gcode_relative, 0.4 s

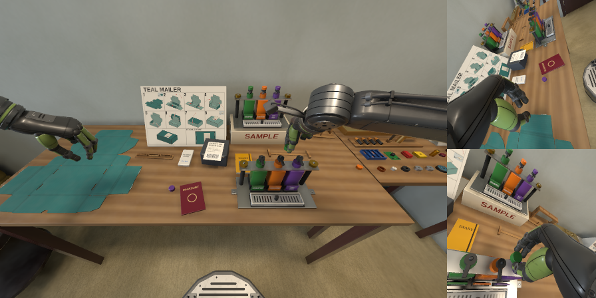R 467 -215 215, 3 -2 -100, 94 -33 4, 15, tips 15 29 124, 24 61 126, 6 57 125, -10 43 56, -22 42 51. L 400 398 238, 0 0 -100, -47 88 0, 14, tips 15 -32 124, 23 -61 126, 7 -61 125, -10 -40 66, -21 -39 59. Base. Head 0 43. Camera 105 1 537, 73 0 -68, 0 -100 0

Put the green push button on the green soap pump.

T1 G91 G1 X-5.6 Y73.5 Z-5.6 A-0.1 B0.0 C-2.6 S0.6
T2 G91 G1 X0.2 Y1.1 Z-0.5
